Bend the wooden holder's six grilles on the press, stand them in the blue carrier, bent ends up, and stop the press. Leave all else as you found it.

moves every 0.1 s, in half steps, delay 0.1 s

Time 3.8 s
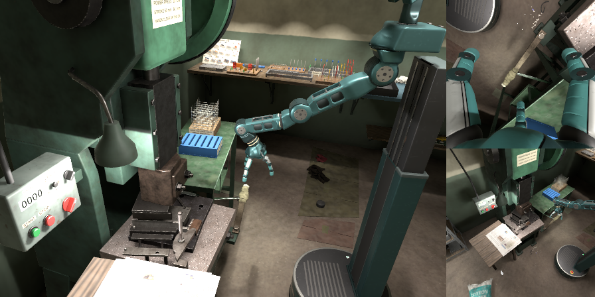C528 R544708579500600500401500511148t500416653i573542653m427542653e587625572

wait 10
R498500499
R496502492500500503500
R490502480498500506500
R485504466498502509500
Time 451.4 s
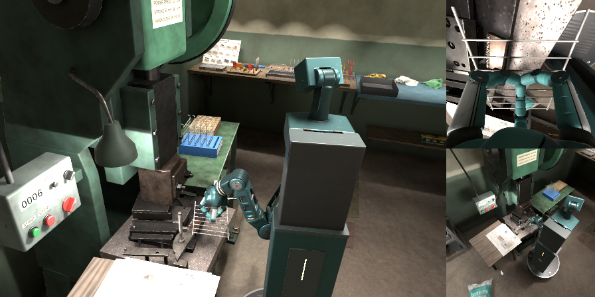C528 R494719502481598498589516456001t500492636i507504637m491505637e552723500

R463428415500472520500
R455410427499478524500
R450400433498480526500
R445398439496484525500
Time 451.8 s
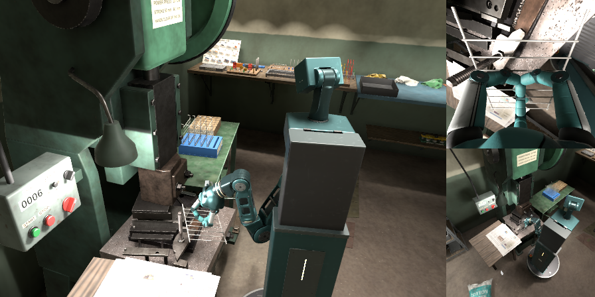C528 R486704483469595495593529476001t500492636i507504637m491505637e541717489

R436404442496486522500
R427418443495490514500
R421436449
R416462455497500498500
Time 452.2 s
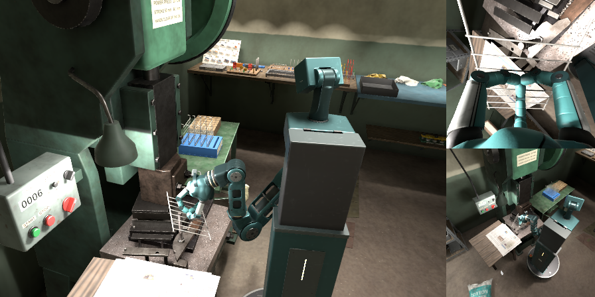C528 R472684470456589489589542485001t500492636i507504637m491505637e527704480

R413486460499504492500
R413514470501508486500
R418538479502512481500
R429564495500518477500
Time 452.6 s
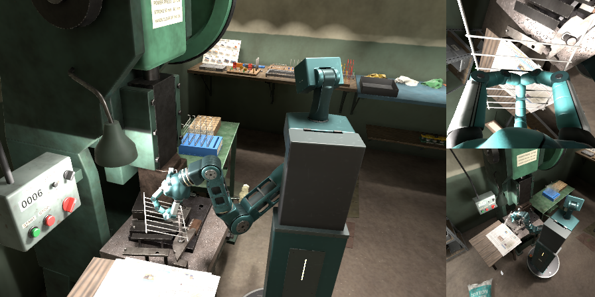C528 R453680461462592490591536482001t500492636i507504637m491505637e518693476

R440582507499522474500
R452598521500526470500
R464610531500528470500
R476612539499528472500
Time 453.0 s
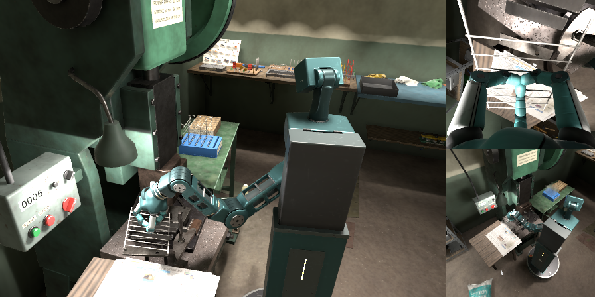C528 R440696462480598495593517468001t500492636i507504637m491505637e514688477

R485604544498528473500
R491580536499522482500
R498550523498512489500
R500522513499506494500
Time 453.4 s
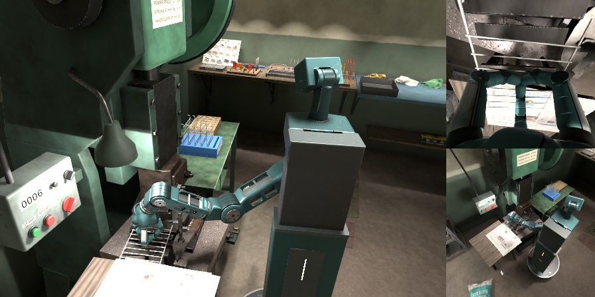C528 R437718470498600495587499451001t500492636i507504637m491505637e511686482

R500506503
hold
hold
hold
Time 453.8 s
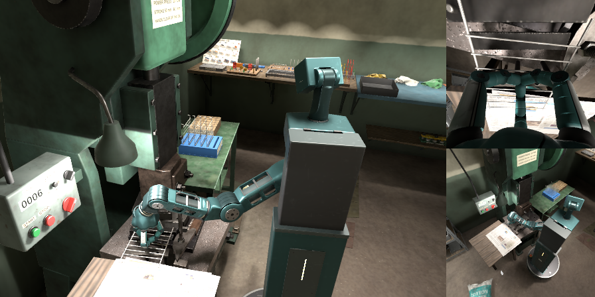C528 R437721471501600495586497449001t500492636i507504637m491505637e511686483

hold
hold
R502504504
R503510510500500503500
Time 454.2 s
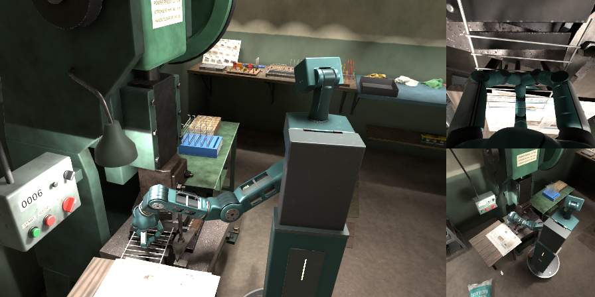C528 R437721471501600495586497449001t500492636i507504637m491505637e511686483

R504514515
R503516520
R500514520504500501500
R498512519510500500500
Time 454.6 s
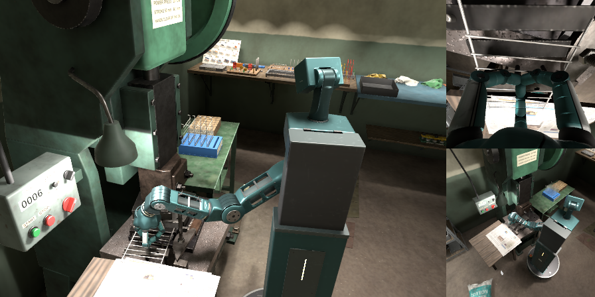C528 R437724474499600495586498449001t500492636i507504637m491505637e512689484

R498506516508500499500
R498502516506500499500
R498502516
R499502512503500500500
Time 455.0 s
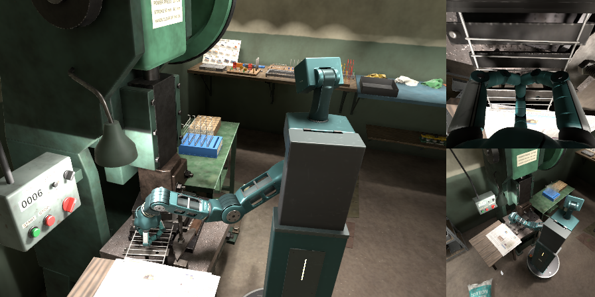C528 R437725478500600501586501449001t500492636i507504637m491505637e513689485

R501504508
hold
hold
hold
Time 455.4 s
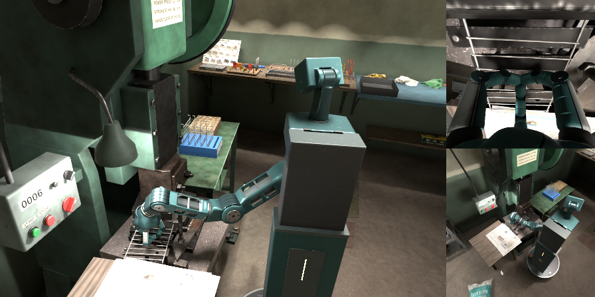C528 R437725479500600502586501449001t500492636i507504637m491505637e512689485

hold
hold
R501504508501498498500
R501504508500496500500
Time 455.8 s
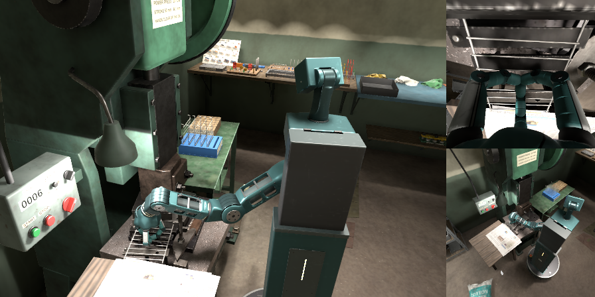C528 R437725479500600501586501449001t500492636i507504637m491505637e512689485

R501504508500494500500
hold
R500504507503498500500
hold
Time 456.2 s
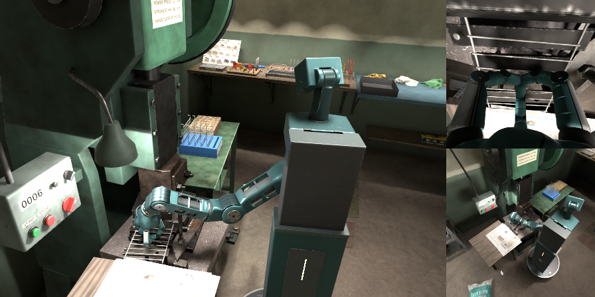C528 R437725479500600501588501452001t500492636i507504637m491505637e513690486

hold
R501506508
hold
hold
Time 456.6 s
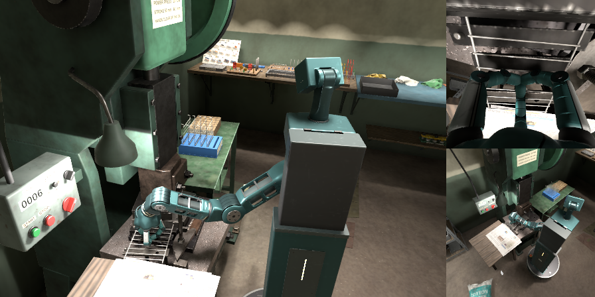C528 R437725479499600502588501452001t500492636i507504637m491505637e513690486

R500506503496506499500m506497497
R500506500491510498500t500499499i500500498m502499498
R500506500t500494500i505503499m498501499
R500504500498502499500t500492500i507504500m495503500
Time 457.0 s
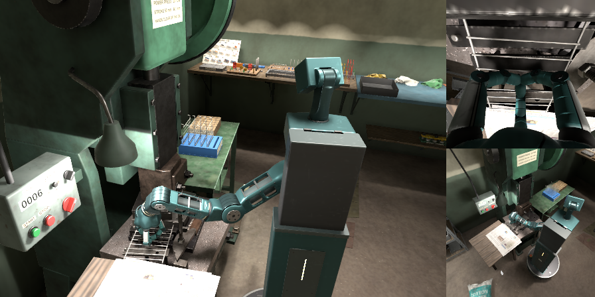C528 R437726479500600498586499449001t500492636i507504637m491505636e513690486

Rt500493501i508504501
Ri507504502m495503502
hold
Ri504502502m497502502
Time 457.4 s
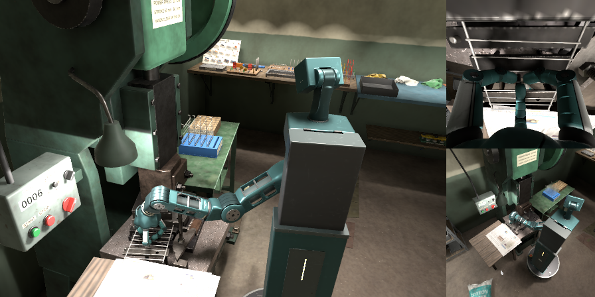C528 R437726479500600497585499448013t500484636i513507635m487507635e512689486

Ri504502502m497502502
hold
hold
Rt500502500i501501502m499501502
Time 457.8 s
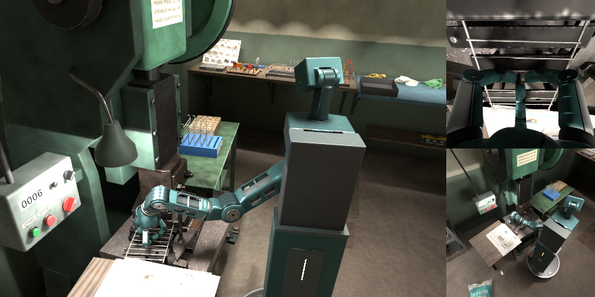C528 R437726479500600497585499448016t500484637i514508636m486508636e512689486

Rt500505500i497498501m503498501
Rt500505500
Rt500505500i496498500m504498500
Rt500505500i496497500m504498500
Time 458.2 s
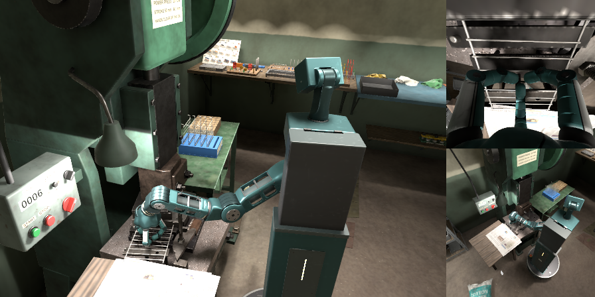C528 R437726479500600497585499448012t500487637i513508637m487507637e512689486

Rt500505500i496497500m504498500
Rt500505500i496498500m502499500
Ri495497500m499500500
Rt500501499i499499499m502499499
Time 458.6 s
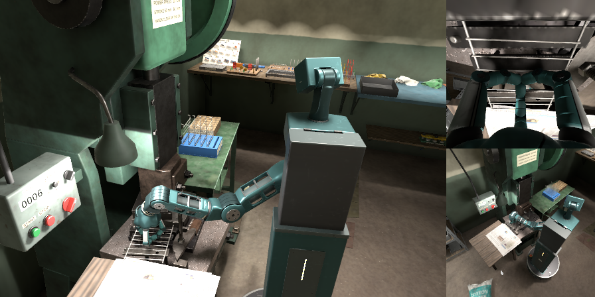C528 R437726479500600497585499448002t500492637i508505637m491505637e512689486

Rt500503497i496498496m506497496
hold
R498502499503500500500t500504497i495497496
R496500499507500500500
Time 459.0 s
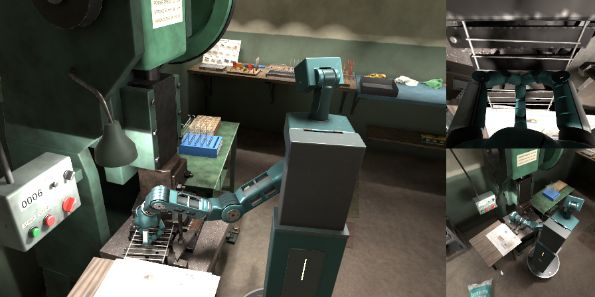C528 R437726479500600498585499448002t500493637i508505637m491505637e512689486

R496500502507500500500
R498500506
R501502506
R501504506
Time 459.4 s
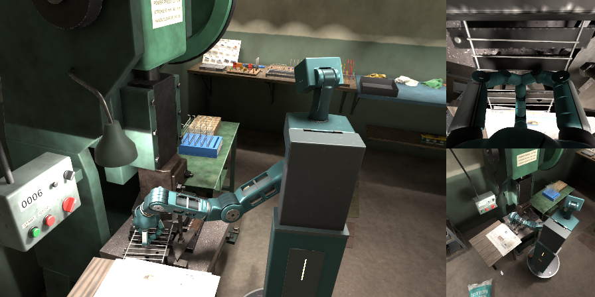C528 R436726479500600501585501448001t500493637i508505637m491505637e512688485

R501506506
hold
hold
hold
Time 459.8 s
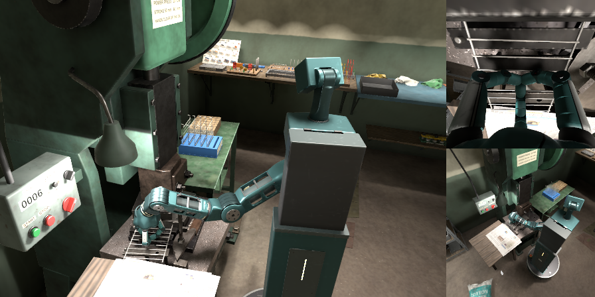C528 R436726479499600501586501448001t500493637i508505637m491505637e512689485

hold
hold
Rt500501498i498499497m503498497
R499506504t500495499i502501499m499501499
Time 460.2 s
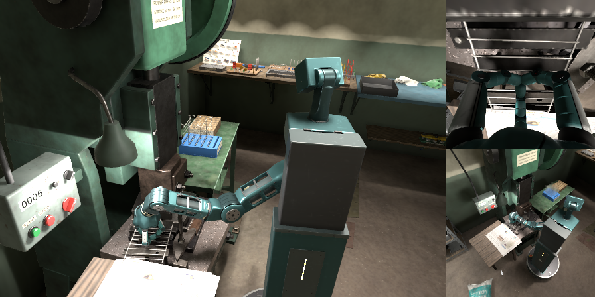C528 R436726479499600501586501448001t500493637i508505637m491505637e512689485

Rt500492500i506503500m496502500
R499504504t500492501m495503501
hold
Rt500498500m496502501
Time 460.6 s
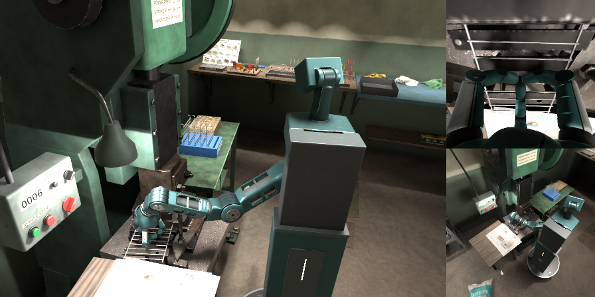C528 R436726480500600501585501448011t500486636i511507636m488507635e512689486

Ri503502501
Rm497502502
hold
Ri502501502
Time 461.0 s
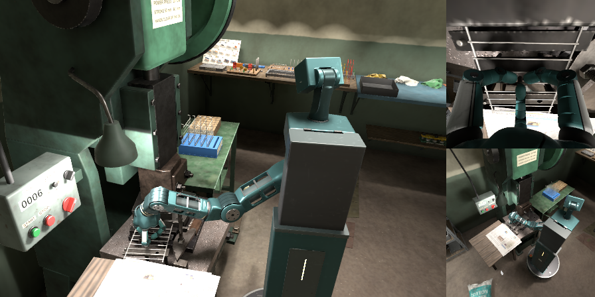C528 R436726480500600501585501448014t500484636i513508636m487508635e512689486

R500498500i502501502
R501492498m497502503
R501484498i502501501
R501474496i500500499m501500500
